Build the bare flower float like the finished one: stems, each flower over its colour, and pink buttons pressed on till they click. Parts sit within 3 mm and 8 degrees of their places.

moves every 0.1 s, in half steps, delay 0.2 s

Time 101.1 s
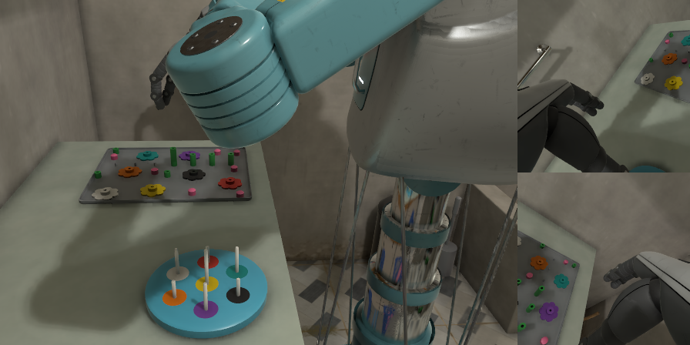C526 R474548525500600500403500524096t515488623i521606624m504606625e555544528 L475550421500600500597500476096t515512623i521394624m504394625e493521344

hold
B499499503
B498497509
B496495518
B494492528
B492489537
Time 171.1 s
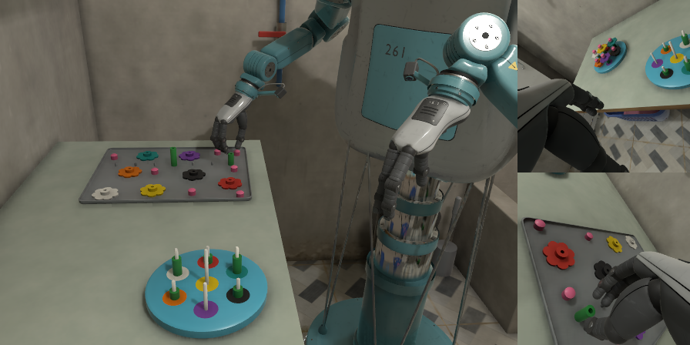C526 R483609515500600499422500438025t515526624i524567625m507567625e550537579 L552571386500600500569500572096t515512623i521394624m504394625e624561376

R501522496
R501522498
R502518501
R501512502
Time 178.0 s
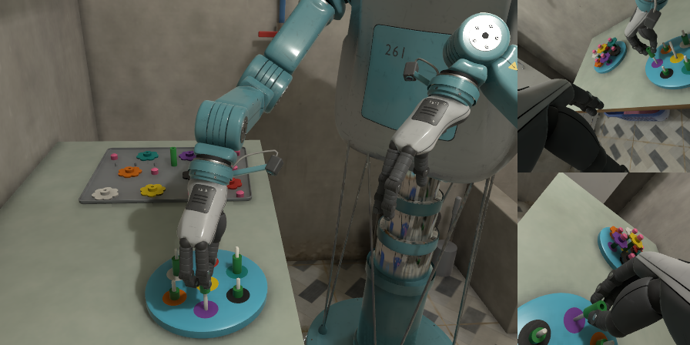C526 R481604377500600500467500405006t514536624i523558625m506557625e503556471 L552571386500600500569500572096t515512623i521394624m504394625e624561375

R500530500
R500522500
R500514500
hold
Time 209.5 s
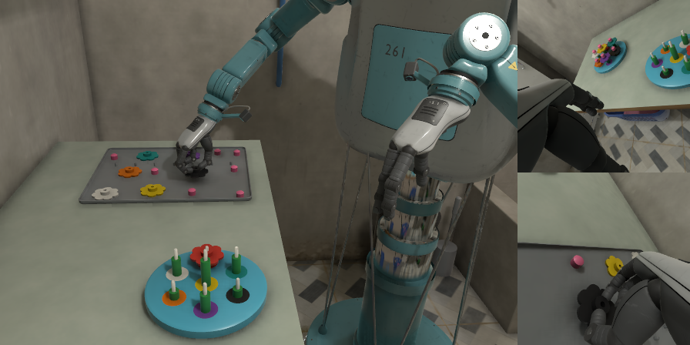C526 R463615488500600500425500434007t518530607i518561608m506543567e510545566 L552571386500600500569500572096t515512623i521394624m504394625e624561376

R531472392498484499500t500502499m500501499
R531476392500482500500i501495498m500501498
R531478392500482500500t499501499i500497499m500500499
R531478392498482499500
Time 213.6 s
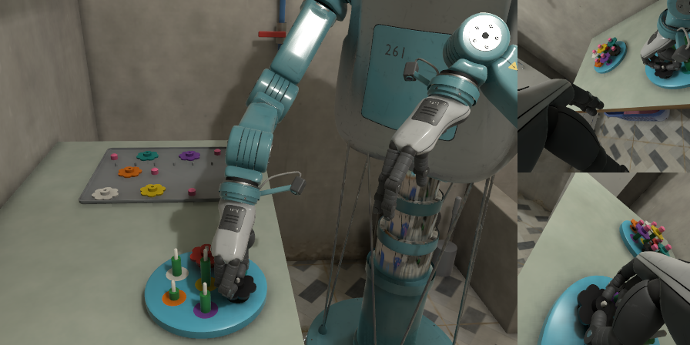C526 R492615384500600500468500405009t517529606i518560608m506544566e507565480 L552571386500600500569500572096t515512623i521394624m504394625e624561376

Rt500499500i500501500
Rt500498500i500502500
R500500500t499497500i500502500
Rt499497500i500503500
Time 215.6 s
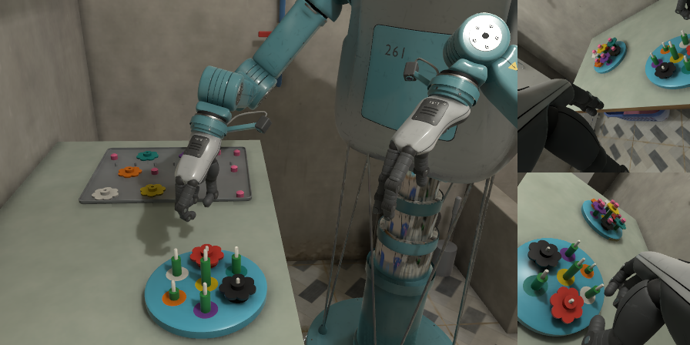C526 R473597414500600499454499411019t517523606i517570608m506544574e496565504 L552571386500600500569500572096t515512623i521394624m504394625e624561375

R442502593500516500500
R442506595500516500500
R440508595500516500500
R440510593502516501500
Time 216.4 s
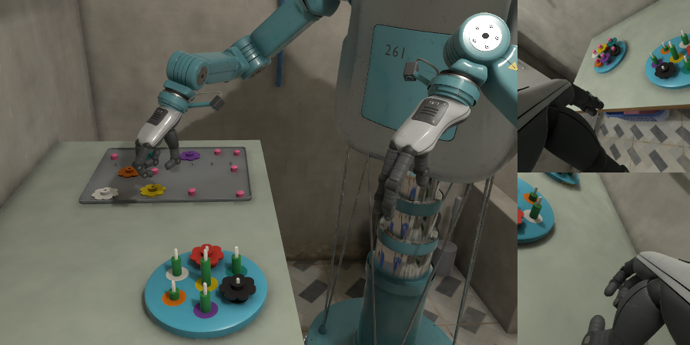C526 R448599454500600499434500425019t517523606i517570608m506544574e494556537 L552571386500600500569500572096t515512623i521394624m504394625e624561375

R442520593502516501500
R442524593502516501500
R441528591500516500500
R443532589500516500500
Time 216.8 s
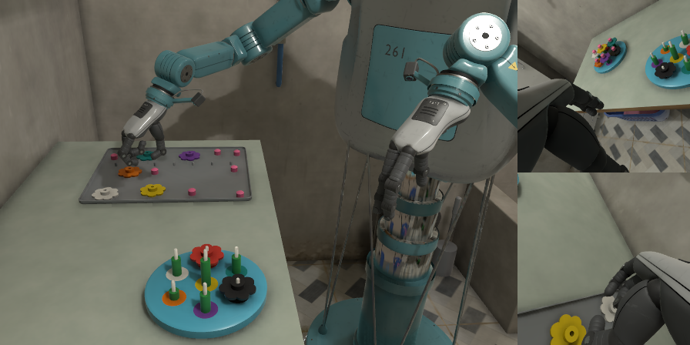C526 R436603474500600499426500433019t517523606i517570608m506544574e495549549 L552571386500600500569500572096t515512623i521394624m504394625e624561375

R447536584500514500500
R454542576502510501500
R464542558
R479538533
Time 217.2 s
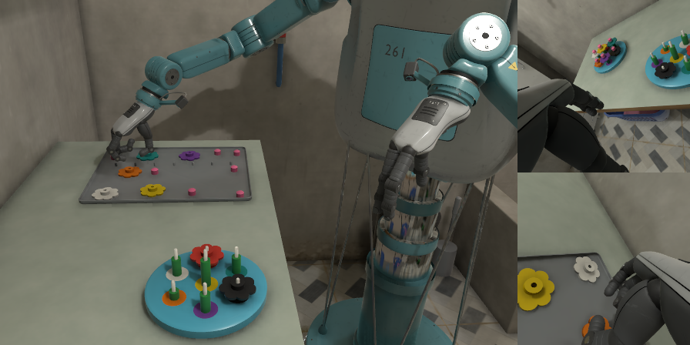C526 R424610493501600499419500441019t517523606i517570608m506544574e496546554 L552571386500600500569500572096t515512623i521394624m504394625e624561375

R490526514
R498512506
hold
hold
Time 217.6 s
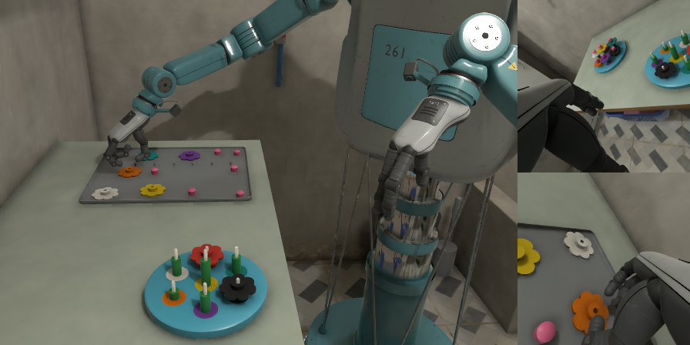C526 R420617500500600500419500442019t517523606i517570608m506544574e495547553 L552571386500600500569500572096t515512623i521394624m504394625e624561375

hold
R499508498
R498518499
R498522499
R500522500
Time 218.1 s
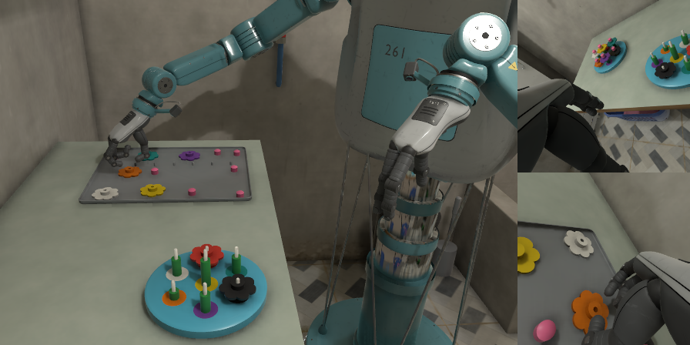C526 R420618500500600500419500442019t517523606i517570608m506544574e495547552 L552571386500600500569500572096t515512623i521394624m504394625e624561375

R500518500
R500510500
R498504499
hold
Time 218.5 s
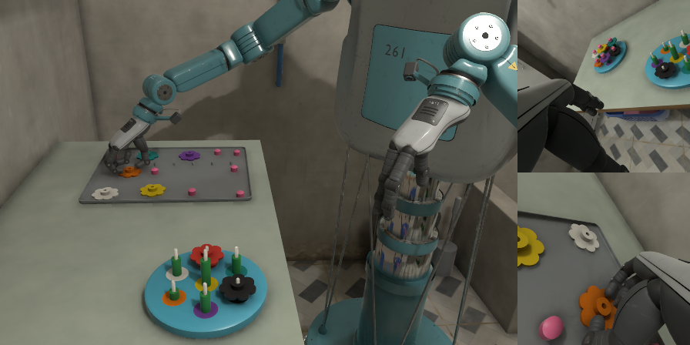C526 R419622499500600500419500442019t517523606i517570608m506544574e496550550 L552571386500600500569500572096t515512623i521394624m504394625e624561375

hold
hold
Rt501505500i500495500
hold
hold
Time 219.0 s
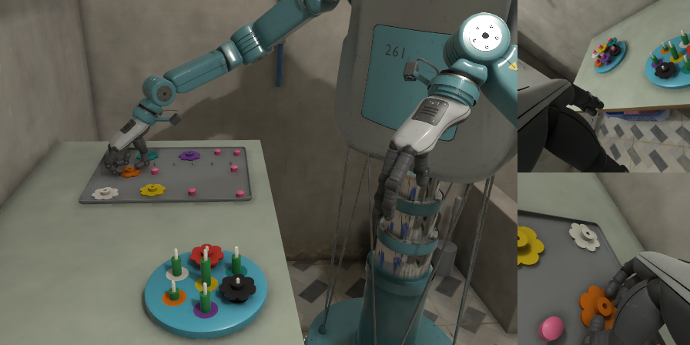C526 R419622499500600500419500442018t517523606i517570607m506544574e496550550 L552571386500600500569500572096t515512623i521394624m504394625e624561375

Rt500502500i500495500
Rt500502500
Rt500502500i500496501
Rt500498500i501496501
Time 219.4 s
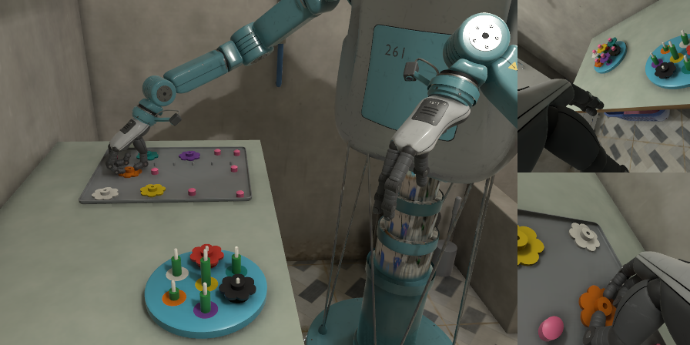C526 R419623499500600500419500442010t517529607i518563607m506543574e496550550 L552571386500600500569500572096t515512623i521394624m504394625e624561375

Rt500500499i500499499
Rt500503498i500498498m500500498
Rt500507498i500497498m500500497
R500496500t501505498m500500497
R501484496t501505498i501494498m500500497
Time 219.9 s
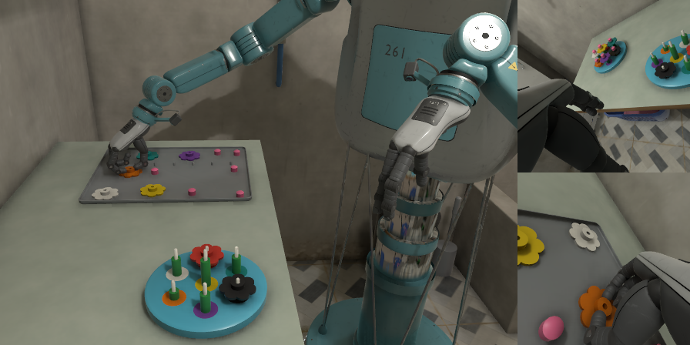C526 R419623499500600500419500442008t517529606i518561607m507544573e496550550 L552571386500600500569500572096t515512623i521394624m504394625e624561375

R508472480m500500497
R518462453500498500500m500500497
R530462428500492500500
R536464411498488499500t499504498i501493497m500500497
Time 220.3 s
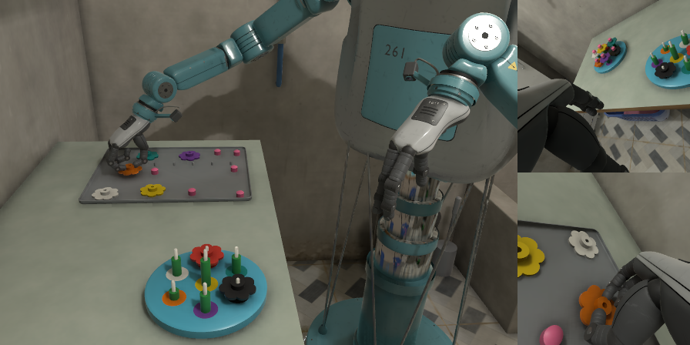C526 R421617495500600500419500441007t518531606i518562608m507544569e496549551 L552571386500600500569500572096t515512623i521394624m504394625e624561375

R540468403498486499500
R541472400500484500500
R541476400500484500500m500500497
R541478400500484500500
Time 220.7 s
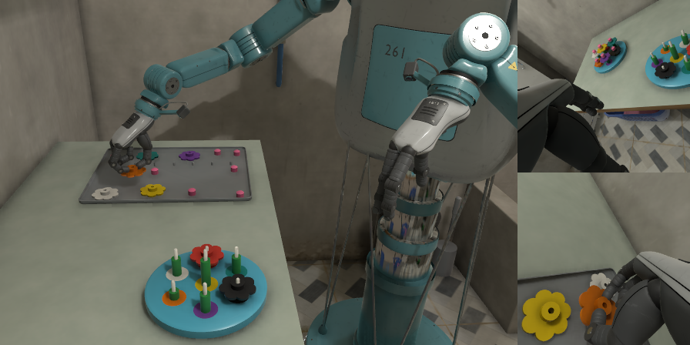C526 R430611475500600500425500433007t518531606i518562608m507544566e494552545 L552571386500600500569500572096t515512623i521394624m504394625e624561375

R542480398498484499500
R542480398498484499500m500501499
R541482400500484500500
R544484398500484500500
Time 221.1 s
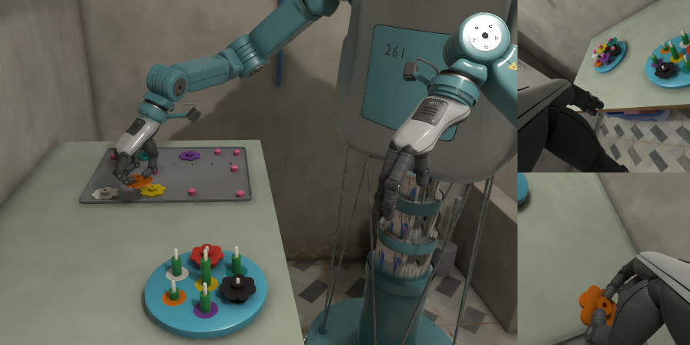C526 R438606453500600499434500425007t518531606i518562608m507544563e492557533 L552571386500600500569500572096t515512623i521394624m504394625e624561375

R544486398500484500500
R542488398498484499500
R542490398498484499500
R542490398500484500500
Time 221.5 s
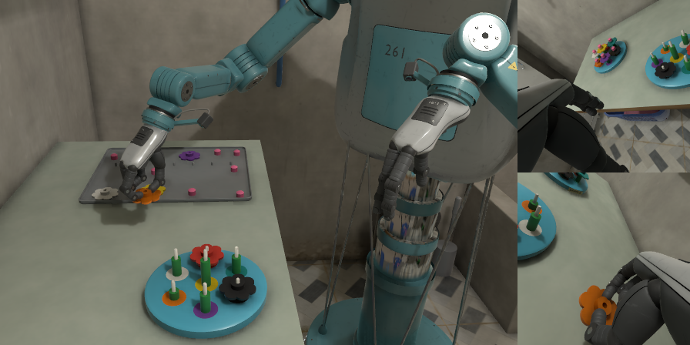C526 R446603434500600500442500419007t518531606i518562608m507545563e491560522 L552571386500600500569500572096t515512623i521394624m504394625e624561375

R542492398500484500500
R544496398500484500500
R544500398500484500500
R542504398498484499500
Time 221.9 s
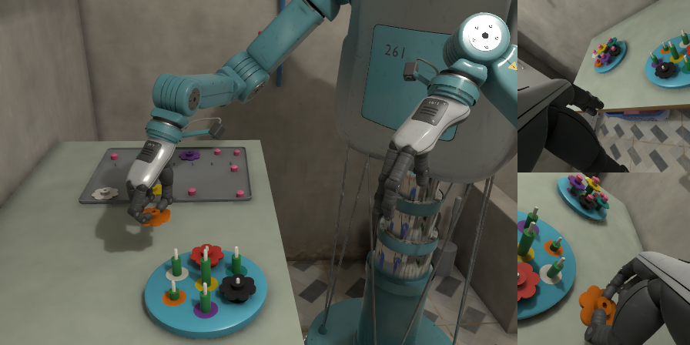C526 R455602412501600500452500412007t518531606i518562608m507545563e491561503 L552571386500600500569500572096t515512623i521394624m504394625e624561375

R540510402498486499500
R538518411499490502500
R529526433499494502500
R516530461
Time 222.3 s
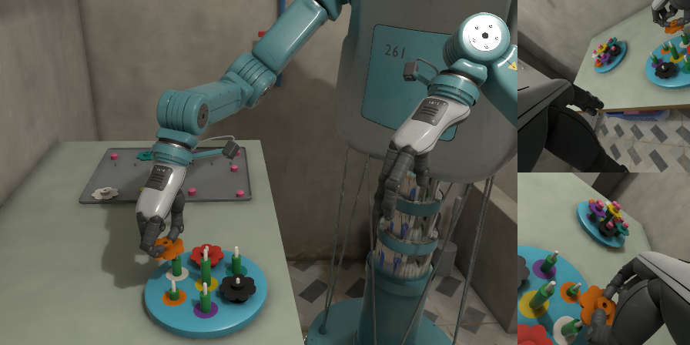C526 R464603391501600500462500408007t518531606i518562608m507545563e495558484 L552571386500600500569500572096t515512623i521394624m504394625e624561375

R508524481
hold
hold
hold
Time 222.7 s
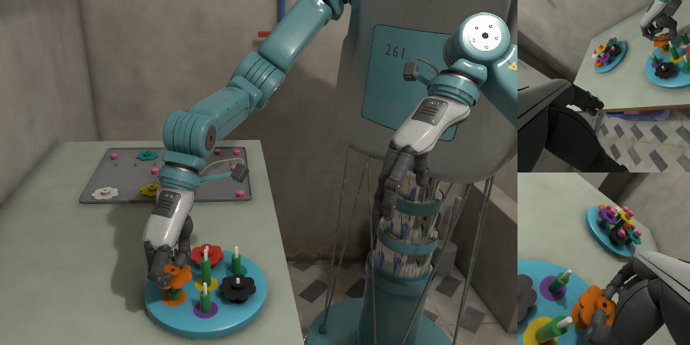C526 R468608383500600500463500407007t518531606i518562608m507545563e499555474 L552571386500600500569500572096t515512623i521394624m504394625e624561375

R498502499
R497504497
R499504498
R500508500
R500510500
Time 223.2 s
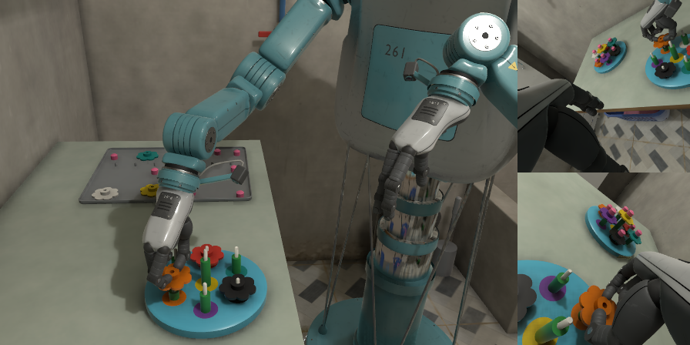C526 R467609382500600499463499407007t518531606i518562608m507545563e499555473 L552571386500600500569500572096t515512623i521394624m504394625e624561375

R500512500
R501510498
R500512500
R500512500
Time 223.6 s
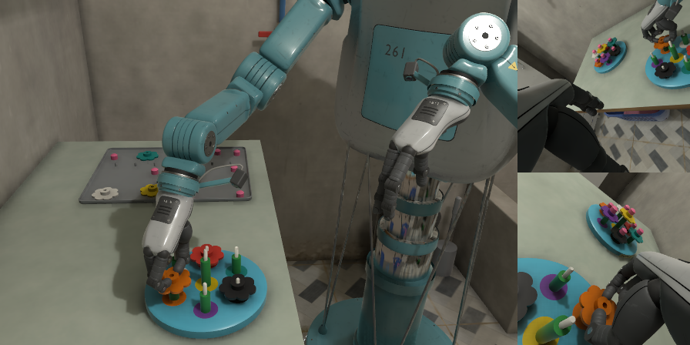C526 R467610382500600499463499407007t518531606i518562608m507545563e500555473 L552571386500600500569500572096t515512623i521394624m504394625e624561375

R500510500t499503499i502492496
R500512500
R500512500
R500508500
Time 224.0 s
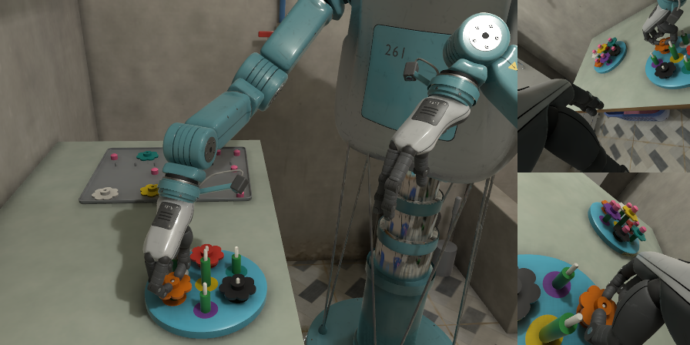C526 R467613382500600499463499407008t518531607i518562608m507545563e500555472 L552571386500600500569500572096t515512623i521394624m504394625e624561375

hold
hold
hold
Rt500502499i500496498
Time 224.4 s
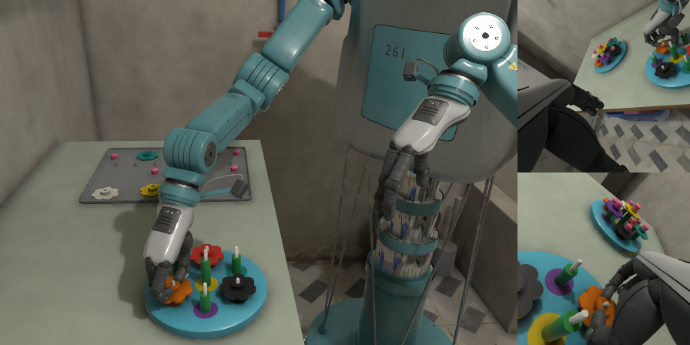C526 R467615382500600499463500407008t518530607i519561608m507545563e501555472 L552571386500600500569500572096t515512623i521394624m504394625e624561375

R500502500t501500500i500499500
Rt500499500i500501500
Rt499498500i500502500
Rt499497500i500503500
Rt499497500i500503500
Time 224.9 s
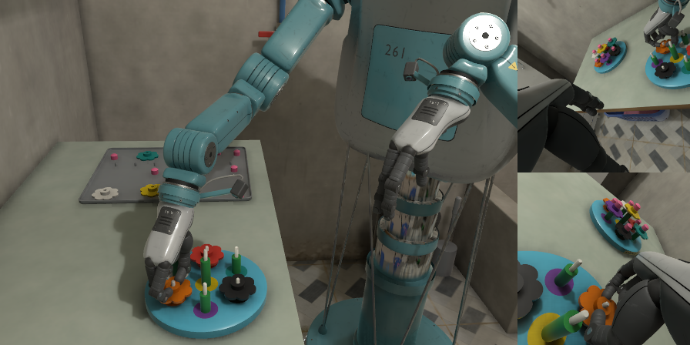C526 R467615382500600499463499407009t518530607i518563608m507545563e501555472 L552571386500600500569500572096t515512623i521394624m504394625e624561375

Rt499493500i499508500m500499504
Ri498509499m500498507
Rt500497500m500498507
Rm500500506
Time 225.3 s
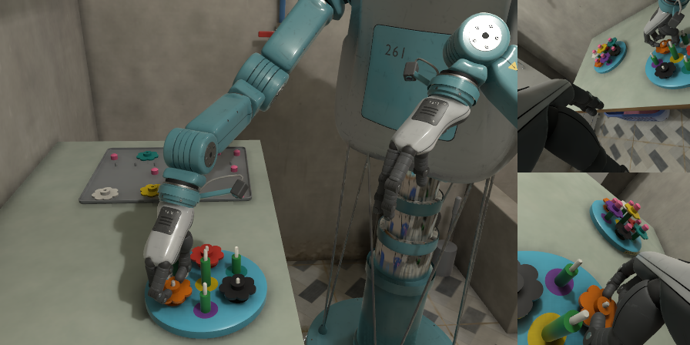C526 R467615382500600499463499407017t517524607i518568608m507544565e501555472 L552571386500600500569500572096t515512623i521394624m504394625e624561375

R500492500i500499500m500501505
R500476500t500502499i500498500
R498452508t500505498i500495499m500501499
R498428520t500501500i500499501m500500501
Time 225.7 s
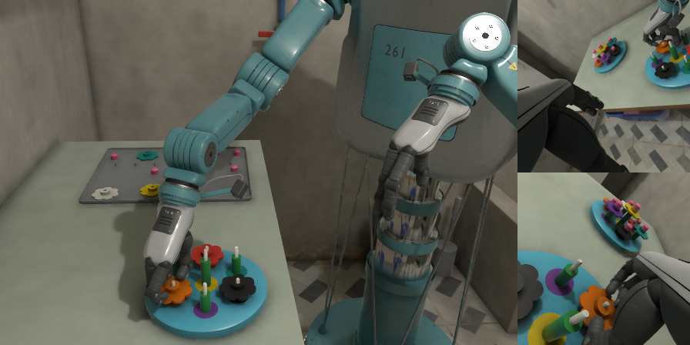C526 R467614382500600499463500407021t517522607i517573607m507543572e501555472 L552571386500600500569500572096t515512623i521394624m504394625e624561375

R499420529t500501500i500499500
R498426533t500498501i500501501
R499444529
R499464523
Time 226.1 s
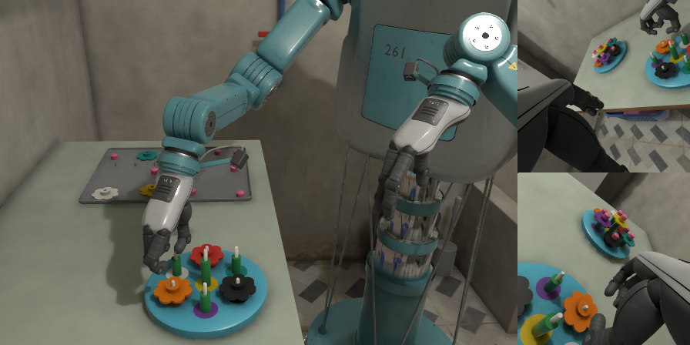C526 R467599387500600499463499407017t517525606i517570607m507543574e496556480 L552571386500600500569500572096t515512623i521394624m504394625e624561375

R498480514
R498492506502500501500
hold
hold
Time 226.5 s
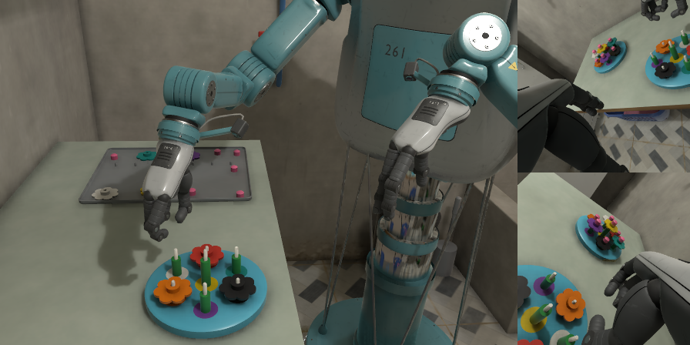C526 R467592391500600499463499407018t517524607i517571608m507543574e494556483 L552571386500600500569500572096t515512623i521394624m504394625e624561375

hold
Rt501498503i499504505
Rt501490513i498514514
Rt501478517i498527516
Rt496469512i499529509
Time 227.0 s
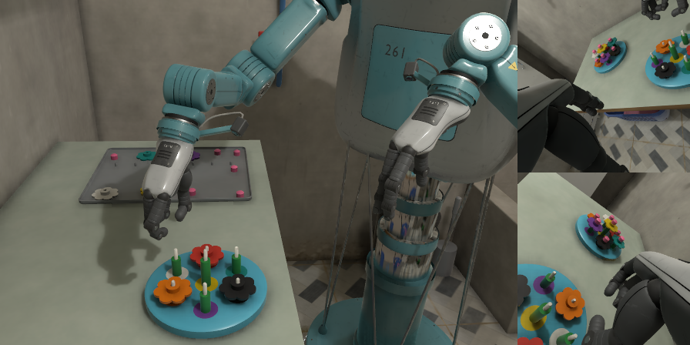C526 R467592391500600500463500407019t517523607i517572609m507543574e494556483 L552571386500600500569500572096t515512623i521394624m504394625e624561375

Rt499477504i501518501
Rt499486499
Rt500494499i501502500
hold
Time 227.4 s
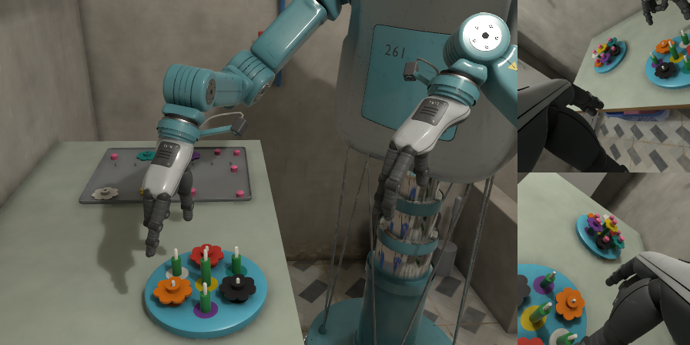C526 R467592391500600500463500407067t516492624i515604624m507543574e494556482 L552571386500600500569500572096t515512623i521394624m504394625e624561375

hold
hold
hold
R498496512t500503501i500494502
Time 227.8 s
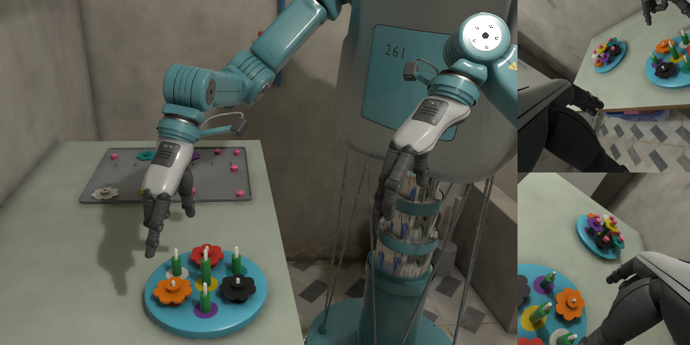C526 R467592391500600500463500407072t515488623i516606624m507543574e494556482 L552571386500600500569500572096t515512623i521394624m504394625e624561375

R498492527500502500500t500509502i500488502
R497496549500506500500t500513501i500485501
R498506568501508498500t500512500i500489500e490518568
R496512582501512498500t499510499i499491499
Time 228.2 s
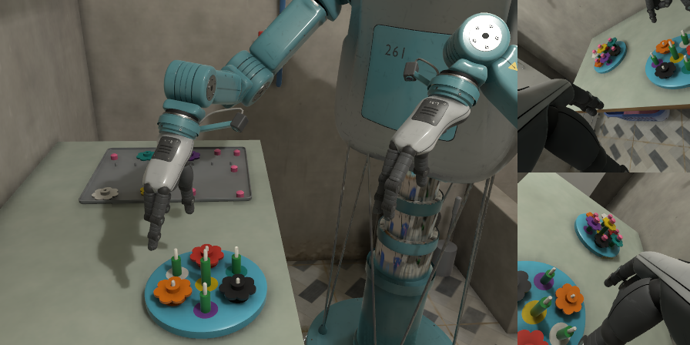C526 R466591397500600500461500408057t516496625i516593626m507543574e493558488 L552571386500600500569500572096t515512623i521394624m504394625e624561375

R497514587500514500500t499511500i499489500
R497516587500514500500t500513500i500488500
R497518585500514500500t500513500i500488500
R495520584501516498500t500510500i500488500
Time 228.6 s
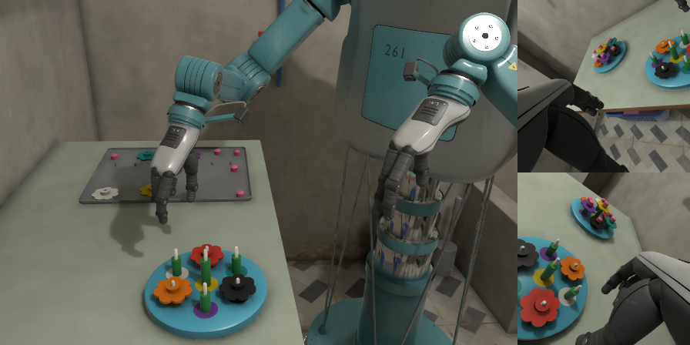C526 R466593412500600499454499411040t515508624i515582625m507543574e492561501 L552571386500600500569500572096t515512623i521394624m504394625e624561375

R495522586501516498500t500509500i500495500
R495522586500514500500t500508500i500495500
R495522584502514501500t501501499i501495499m500500499
R495524584502514501500t501500500i500497500m499500500
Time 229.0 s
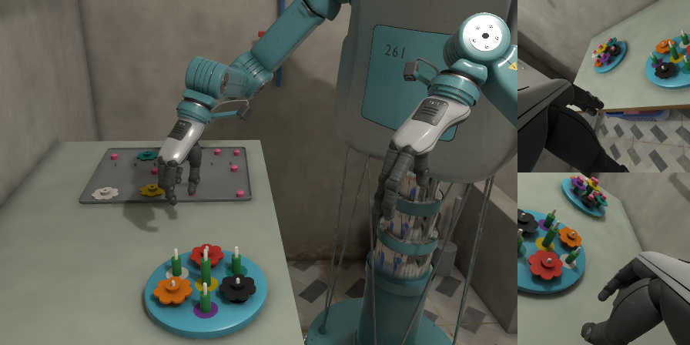C526 R465598433500600499443499418019t515522624i515570626m507543574e495563523 L552571386500600500569500572096t515512623i521394624m504394625e624561375

R497524585500514500500t501500500i500499500
R497526585501514498500t500505499i500497499m500500499
R495526584501516498500t500501500i499500500m500501500
R496528582500516500500t500501500i500499500
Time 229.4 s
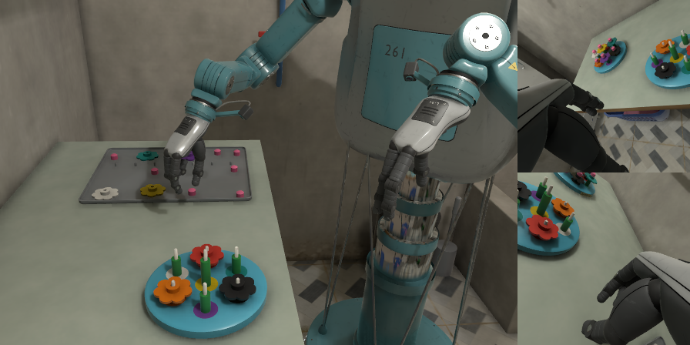C526 R464603451500600499435500424016t516524624i516567625m506543574e500560540 L552571386500600500569500572096t515512623i521394624m504394625e624561375

R497530579502514501500t500503500i500496500m500500499
R498530568502510501500t500501500i500501500m500500501
R495528557500506500500
R497524539m500500501
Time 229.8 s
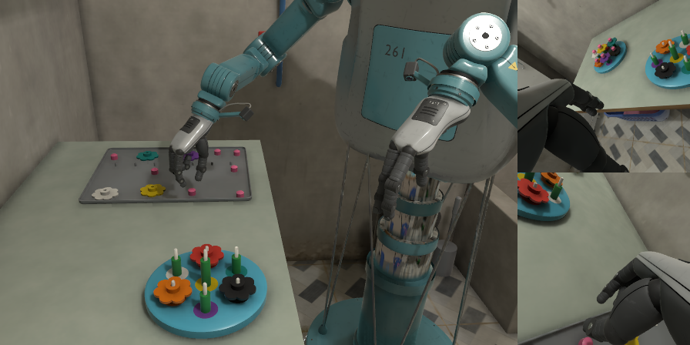C526 R463608466500600500428500431013t516526624i516565625m506544573e504557551 L552571386500600500569500572096t515512623i521394624m504394625e624561375

R499518523
R501510511
hold
hold
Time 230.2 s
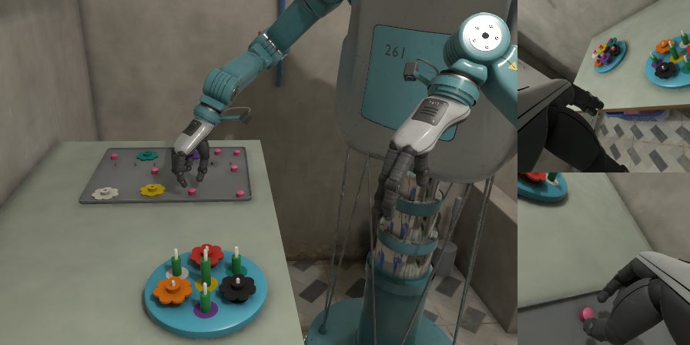C526 R463613474500600499427500432015t516526624i515568625m506544574e508554558 L552571386500600500569500572096t515512623i521394624m504394625e624561375

hold
R501508498
R499518496
R499522496
R501522498
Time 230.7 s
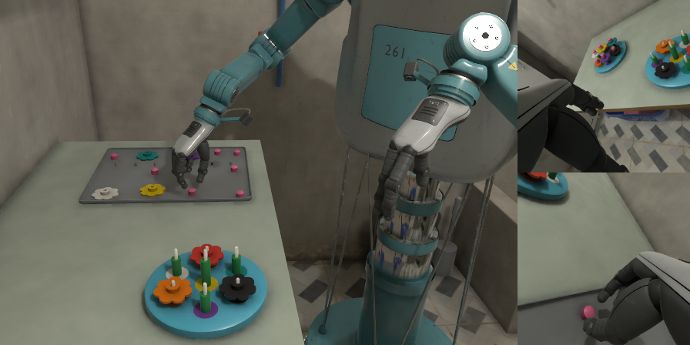C526 R463614474500600499427500432015t516526624i515568625m506544574e508554557 L552571386500600500569500572096t515512623i521394624m504394625e624561375

R500516500
R500512500
hold
hold
